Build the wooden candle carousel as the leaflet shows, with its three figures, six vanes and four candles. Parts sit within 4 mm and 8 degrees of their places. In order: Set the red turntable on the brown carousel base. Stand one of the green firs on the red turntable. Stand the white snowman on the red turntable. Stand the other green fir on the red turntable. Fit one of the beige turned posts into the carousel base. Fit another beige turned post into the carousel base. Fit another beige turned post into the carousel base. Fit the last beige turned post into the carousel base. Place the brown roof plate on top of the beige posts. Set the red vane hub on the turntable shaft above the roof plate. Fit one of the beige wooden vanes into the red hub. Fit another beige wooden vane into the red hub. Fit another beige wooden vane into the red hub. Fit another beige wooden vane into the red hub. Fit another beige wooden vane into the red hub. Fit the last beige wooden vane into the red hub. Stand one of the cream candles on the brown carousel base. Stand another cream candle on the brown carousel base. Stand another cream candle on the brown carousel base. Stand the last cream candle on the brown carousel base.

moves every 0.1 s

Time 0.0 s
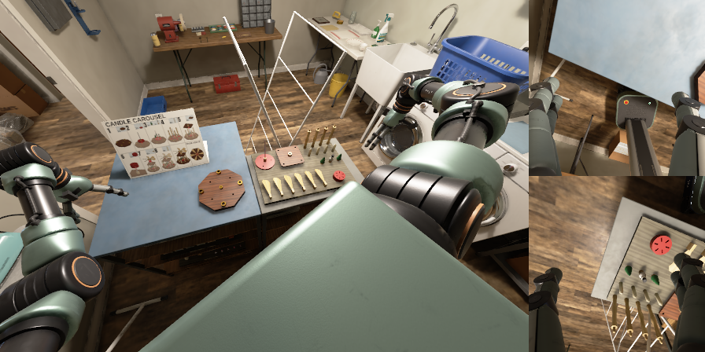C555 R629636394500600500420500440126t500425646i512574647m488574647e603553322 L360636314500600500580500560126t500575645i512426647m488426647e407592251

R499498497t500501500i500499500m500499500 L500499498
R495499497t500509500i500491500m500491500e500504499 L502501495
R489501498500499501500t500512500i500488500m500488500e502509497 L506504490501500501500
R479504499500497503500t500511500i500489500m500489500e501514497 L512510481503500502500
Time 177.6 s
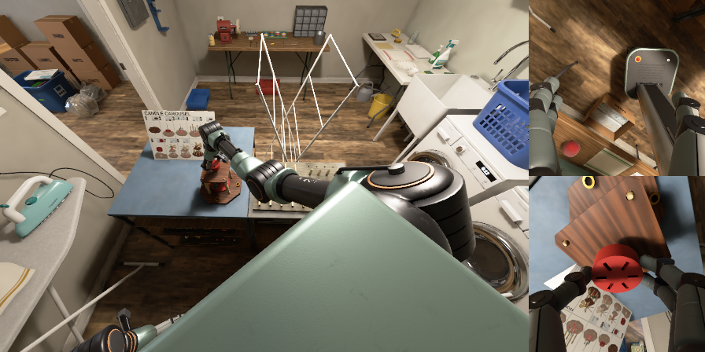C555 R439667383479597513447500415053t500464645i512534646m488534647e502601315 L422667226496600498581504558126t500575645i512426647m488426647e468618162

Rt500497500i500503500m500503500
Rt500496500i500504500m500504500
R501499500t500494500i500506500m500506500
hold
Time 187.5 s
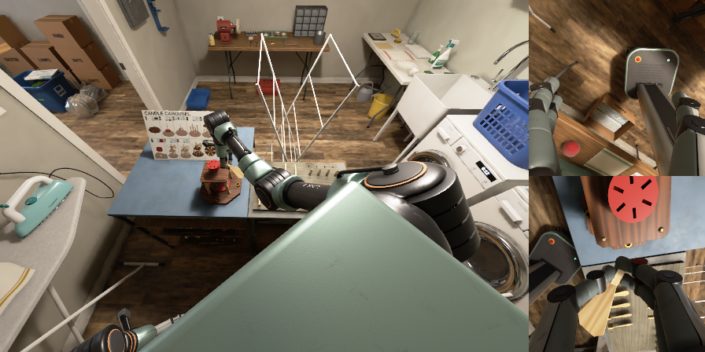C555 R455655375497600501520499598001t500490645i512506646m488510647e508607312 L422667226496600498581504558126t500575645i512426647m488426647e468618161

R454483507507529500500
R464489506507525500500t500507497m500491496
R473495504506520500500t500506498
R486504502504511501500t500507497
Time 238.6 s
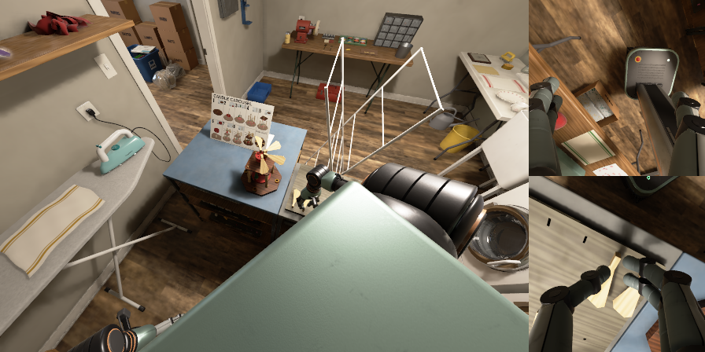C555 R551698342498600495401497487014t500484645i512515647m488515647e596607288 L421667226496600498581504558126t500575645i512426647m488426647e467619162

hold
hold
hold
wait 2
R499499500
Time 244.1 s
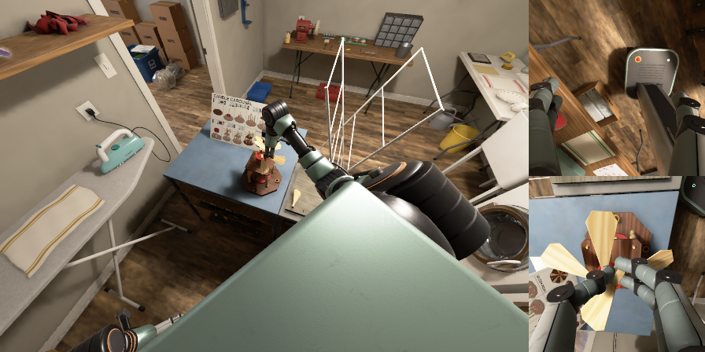C555 R506648386497599510470509405000t500490645i512506646m488509647e551613317 L421667226496600498581504558126t500575645i512426647m488426647e467618162

R468498532492474503500
R472505525493476503500
R478511519494479503500
R487514511497486502500
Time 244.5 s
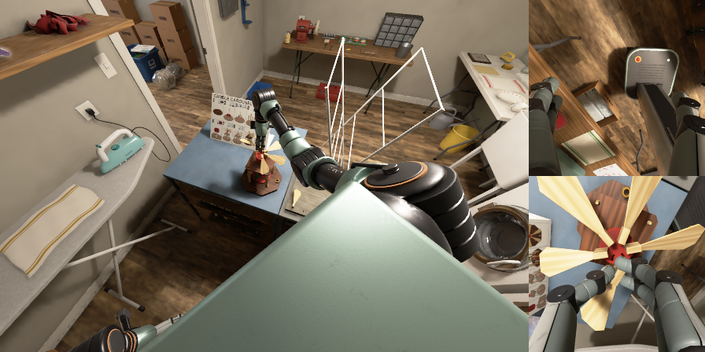C555 R494651398492600495506496400000t500490645i512506646m488509647e533602329 L421667226496600498581504558126t500575645i512426647m488426647e468618161

R495514504499494501500
R500510499i500499500m500490496
hold
R501499499501500500500
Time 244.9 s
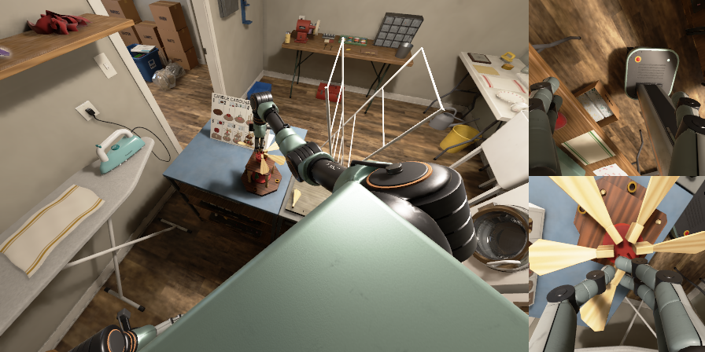C555 R492655399491599493511494401001t500490645i512506646m488509647e530600330 L421667226496600498581504558126t500575645i512426647m488426647e467618161

R501499499t500506497i500499500m500492496
Rt500505498m500492497
R501500499501499500500
R503500499
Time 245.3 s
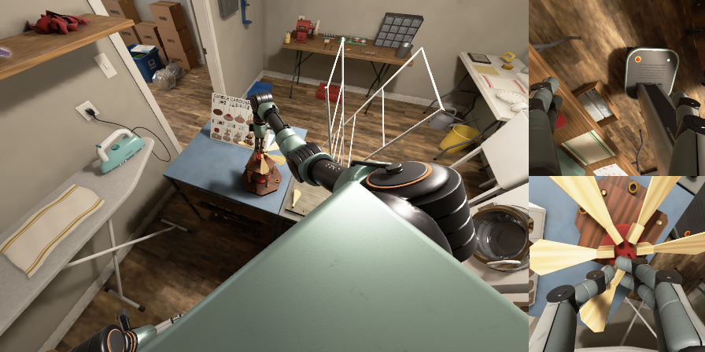C555 R493655399491599494512495401001t500490645i512506646m488509647e531600330 L421667226496600498581504558126t500575645i512426647m488426647e467618161

R504500498501499499500
R502501498
hold
hold
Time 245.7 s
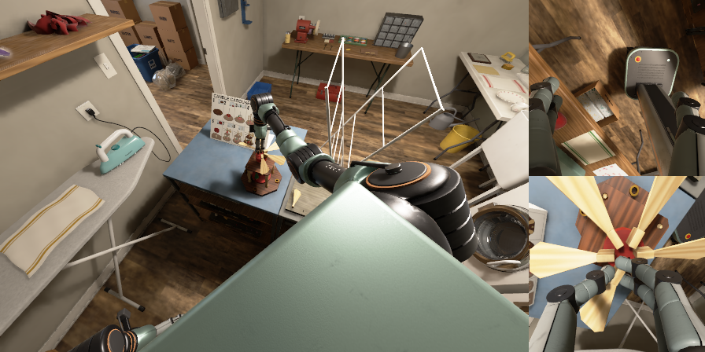C555 R493656399492600495513496401001t500490645i512506646m488509647e531601330 L421667226496600498581504558126t500575645i512426647m488426647e467618161

hold
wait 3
R501499498
hold
R501498498
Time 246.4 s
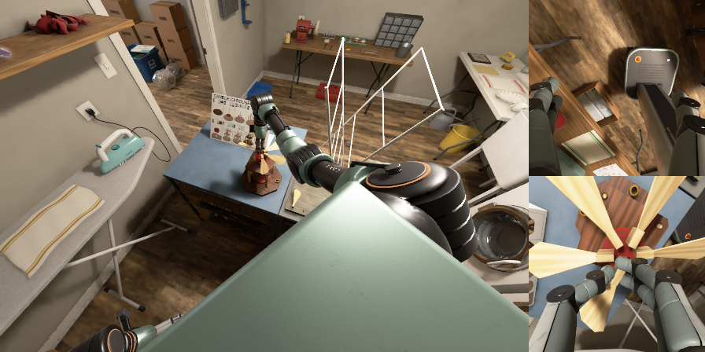C555 R493656399492600495513496401001t500490645i512506646m488509647e531601329 L421667226496600498581504558126t500575645i512426647m488426647e467618161

hold
hold
R500500499
R499501498499500499500
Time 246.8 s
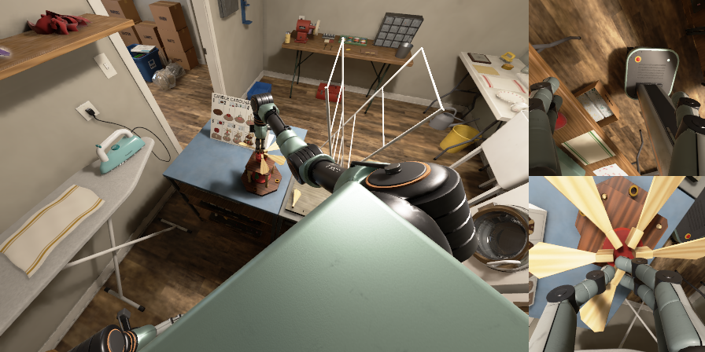C555 R494656399492600495513496401001t500490645i512506646m488509647e531601329 L421667226496600498581504558126t500575645i512426647m488426647e467618161

R499501498
hold
R501500499
R501501499
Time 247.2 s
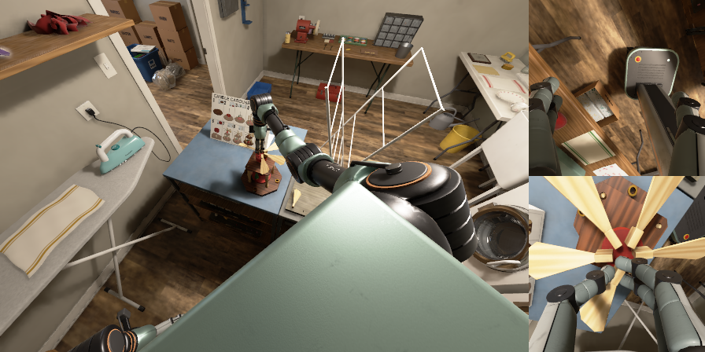C555 R493657399493600494513495401001t500490645i512506646m488509647e530600330 L421667226496600498581504558126t500575645i512426647m488426647e467618161

hold
R500501499
hold
hold
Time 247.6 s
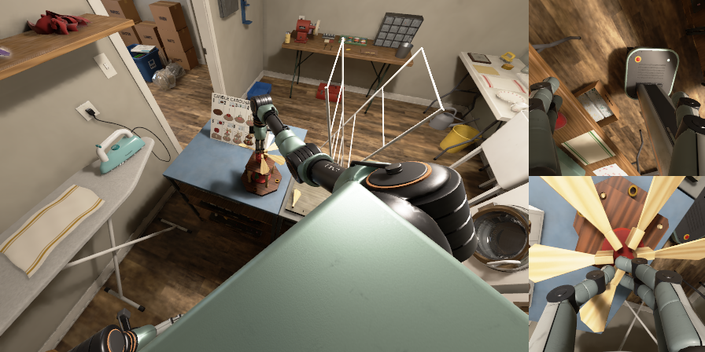C555 R493658399493600494513495401001t500490645i512506646m488509647e530600330 L421667226496600498581504558126t500575645i512426647m488426647e467618161

hold
R501501499
R501504499
R500506499
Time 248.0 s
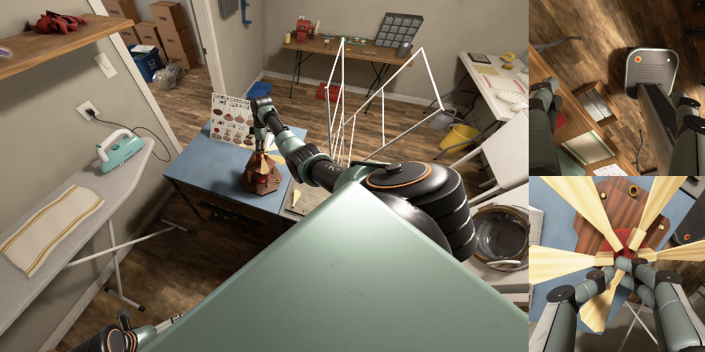C555 R493659399493600494513495401001t500490645i512506646m488509647e530600330 L421667226496600498581504558126t500575645i512426647m488426647e467618161

R500505499
R500502498
hold
hold
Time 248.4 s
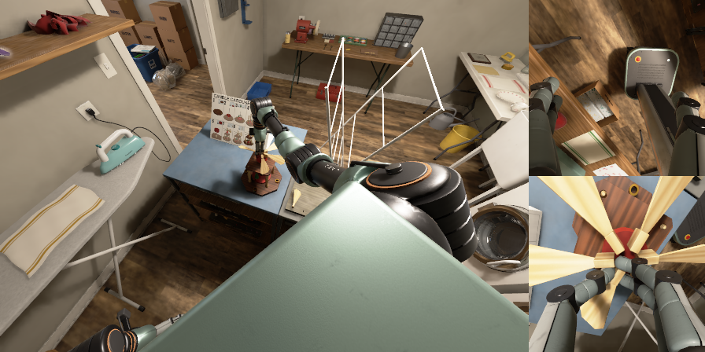C555 R493660399493600494513495401001t500490645i512506646m488509647e530601330 L421667226496600498581504558126t500575645i512426647m488426647e467618161

hold
hold
hold
R500500500
hold
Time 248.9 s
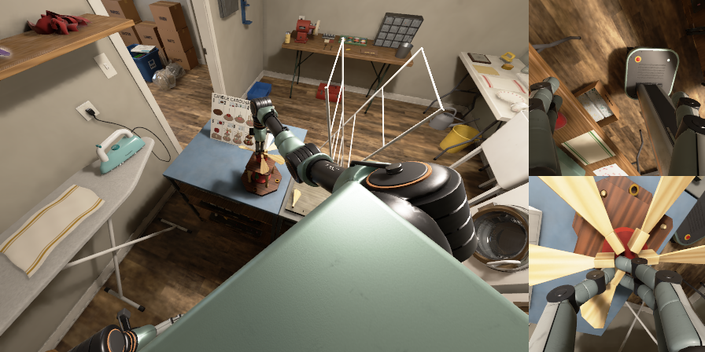C555 R493660399493600494513495401001t500490645i512506646m488509647e530600330 L421667226496600498581504558126t500575645i512426647m488426647e467618161

hold
Rt500507497m500491496
R501500499t500508497i500498500m500490496
Rt500506498m500492497
Rt500502499i500499500m500497499
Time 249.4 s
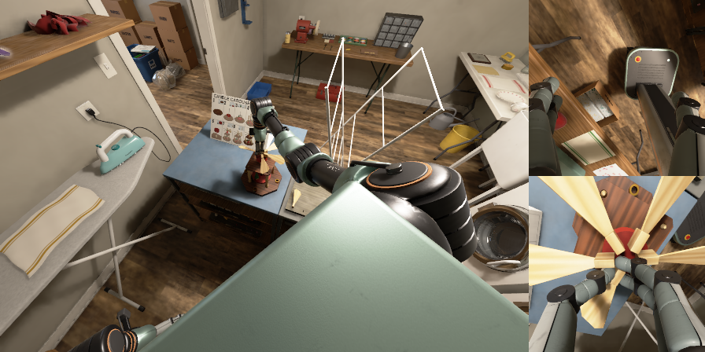C555 R493660399493600494513495401001t500490645i512506647m488509647e530600330 L421667226496600498581504558126t500575645i512426647m488426647e467618161

Rt500499500i500501500m500501500
Rt500497500i500503500m500502500
Rt500496500i500505500m500503500
Rm500503500
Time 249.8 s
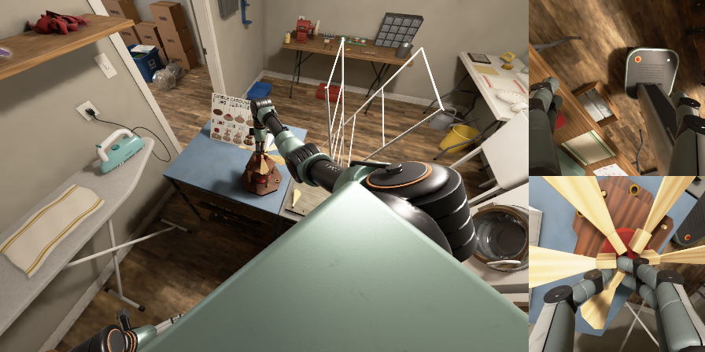C555 R493660399493600494513495401007t500486645i512509646m488512647e530600330 L421667226496600498581504558126t500575645i512426647m488426647e467618161

Rt500499500
Ri500502500
R500498499
R500492499i500501500
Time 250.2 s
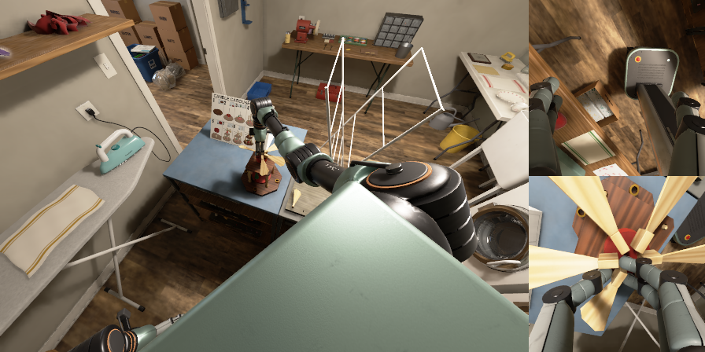C555 R493660399493600494513495401009t500486645i512511646m488514647e530600330 L421667226496600498581504558126t500575645i512426647m488426647e467618161

R500485499
R501476498500501500500i500502500
R504472496499503501500
R512478489496508501500i500502500
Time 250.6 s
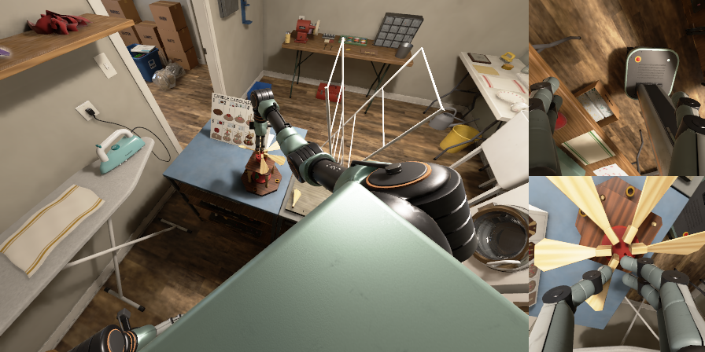C555 R494650398492599493509494401010t500486645i512512646m488514647e532600330 L421667226496600498581504558126t500575645i512426647m488426647e468618161

R521489481493514502500t500498500i500503500m500501499
R531498473491519502500
R537503468489522501500m500501500
R540507464487523499500
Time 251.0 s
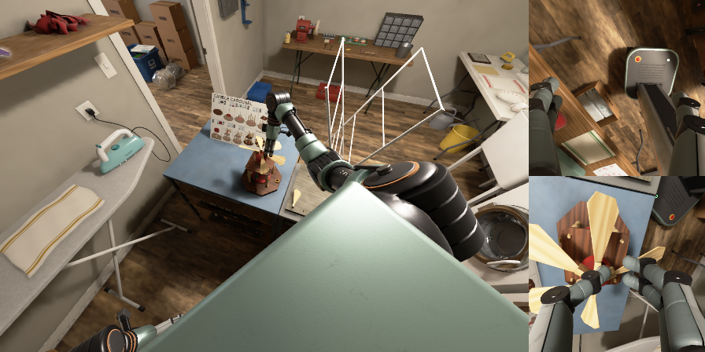C555 R507650386487598483480480404014t500484645i512515646m488515646e547606326 L421667226496600498581504558126t500575645i512426647m488426647e467618161

R536511463487523498500
R532519462487524495500
R527526464487524493500
R524533467488524492500
